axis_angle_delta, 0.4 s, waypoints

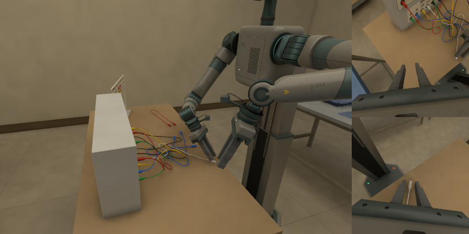R 353 111 37, -41 41 -82, 71 70 0, 30. L 495 413 245, 29 -18 -94, -51 -86 0, 34. Base. Camera 826 902 646, -30 -87 -40, -95 32 1

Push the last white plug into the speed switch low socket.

right position: -0.1 0.1 -2.0; rotation: 0.03 -0.12 -0.99 2.6
left position: 0.0 0.0 0.0
base: 0.0 0.0 0.0
